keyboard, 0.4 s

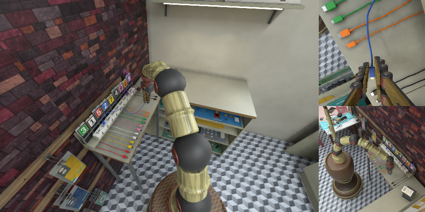R -98 693 733, -7 100 4, -75 -8 65, 11. Base. Camera 766, 0 72 70, 100 0 0

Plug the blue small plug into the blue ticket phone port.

> a51 r51 s31 i2 e16 j21 x11
